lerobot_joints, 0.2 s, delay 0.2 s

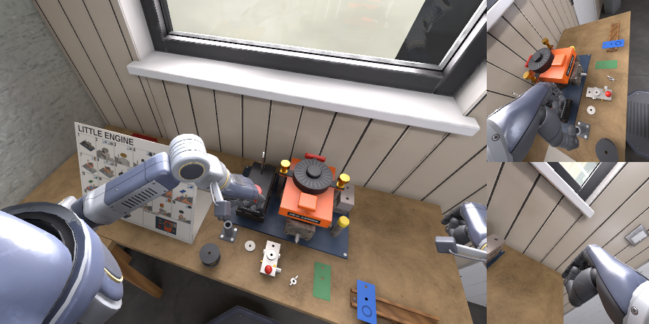R joints 98 68 -106 116 18 -37 53, 483 -364 188, 41 -6 -91, 91 -10 41, 0, tips 21 44 80, 17 48 125, 6 44 74, -10 40 66, -22 38 60. L joints 63 52 -86 123 61 -84 8, 352 117 170, -18 4 -98, -67 73 15, 33, tips 15 -14 109, 15 -81 110, 6 -43 74, -10 -40 66, -22 -39 60. Torso joints 617. Base. Camera 106 24 687, 61 21 -76, 32 -95 0
{"right_j1.pos": 98.0, "right_j2.pos": 67.8, "right_j3.pos": -106.1, "right_j4.pos": 116.2, "right_j5.pos": 18.0, "right_j6.pos": -37.5, "right_j7.pos": 52.5, "right_grip.pos": 0, "right_thumb_x.pos": 21.1, "right_thumb_y.pos": 43.8, "right_thumb_z.pos": 80.4, "right_index_x.pos": 17.2, "right_index_y.pos": 47.9, "right_index_z.pos": 124.5, "right_middle_x.pos": 6.1, "right_middle_y.pos": 43.5, "right_middle_z.pos": 74.3, "right_ring_x.pos": -10.0, "right_ring_y.pos": 40.0, "right_ring_z.pos": 65.8, "right_little_x.pos": -21.9, "right_little_y.pos": 38.4, "right_little_z.pos": 59.8, "left_j1.pos": 63.1, "left_j2.pos": 52.0, "left_j3.pos": -85.9, "left_j4.pos": 123.5, "left_j5.pos": 60.8, "left_j6.pos": -83.9, "left_j7.pos": 7.7, "left_grip.pos": 35, "left_thumb_x.pos": 15.3, "left_thumb_y.pos": -13.8, "left_thumb_z.pos": 109.1, "left_index_x.pos": 15.4, "left_index_y.pos": -80.5, "left_index_z.pos": 110.0, "left_middle_x.pos": 6.1, "left_middle_y.pos": -43.4, "left_middle_z.pos": 73.8, "left_ring_x.pos": -10.2, "left_ring_y.pos": -40.5, "left_ring_z.pos": 65.8, "left_little_x.pos": -21.7, "left_little_y.pos": -39.0, "left_little_z.pos": 59.5, "t1.pos": 617.5, "forward.pos": 0.0, "left.pos": 0.0, "turn_left.pos": 0.0}

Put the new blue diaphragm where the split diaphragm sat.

{"right_j1.pos": 98.1, "right_j2.pos": 67.7, "right_j3.pos": -106.2, "right_j4.pos": 116.1, "right_j5.pos": 17.9, "right_j6.pos": -37.3, "right_j7.pos": 52.5, "right_grip.pos": 0, "right_thumb_x.pos": 20.8, "right_thumb_y.pos": 44.1, "right_thumb_z.pos": 80.2, "right_index_x.pos": 16.6, "right_index_y.pos": 48.5, "right_index_z.pos": 125.0, "right_middle_x.pos": 6.0, "right_middle_y.pos": 43.6, "right_middle_z.pos": 74.9, "right_ring_x.pos": -10.0, "right_ring_y.pos": 40.0, "right_ring_z.pos": 65.7, "right_little_x.pos": -21.8, "right_little_y.pos": 38.4, "right_little_z.pos": 59.7, "left_j1.pos": 44.0, "left_j2.pos": 48.9, "left_j3.pos": -88.6, "left_j4.pos": 116.5, "left_j5.pos": 53.0, "left_j6.pos": -76.0, "left_j7.pos": 8.5, "left_grip.pos": 34, "left_thumb_x.pos": 15.3, "left_thumb_y.pos": -13.6, "left_thumb_z.pos": 109.2, "left_index_x.pos": 15.5, "left_index_y.pos": -80.5, "left_index_z.pos": 110.1, "left_middle_x.pos": 6.1, "left_middle_y.pos": -43.5, "left_middle_z.pos": 73.6, "left_ring_x.pos": -10.3, "left_ring_y.pos": -40.4, "left_ring_z.pos": 65.1, "left_little_x.pos": -21.6, "left_little_y.pos": -39.6, "left_little_z.pos": 59.1, "t1.pos": 618.1, "forward.pos": 0.0, "left.pos": 0.1, "turn_left.pos": 0.0}
